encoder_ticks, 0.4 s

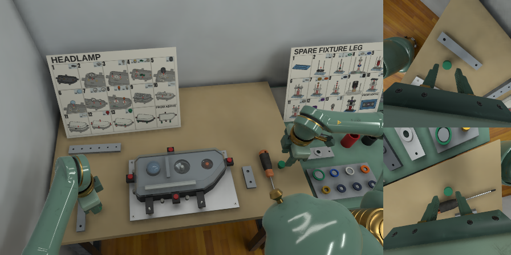R joints 126 70 -99 131 -117 113 -38, 424 -288 71, 1 -1 -100, -88 47 -1, 40. L joints 113 55 -90 92 -126 117 92, 574 332 64, 0 1 -100, 100 7 0, 40. Torso joints 168. Base. Camera 184 248 902, 49 -30 -82, -48 -88 4
3484,2840,918,3536,716,3328,1615,40,3338,2673,1025,3094,613,3384,3094,40,168,0,0,2048

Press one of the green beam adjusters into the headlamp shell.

3470,2842,914,3539,708,3314,1630,40,3338,2673,1024,3094,613,3384,3094,40,168,0,0,2048
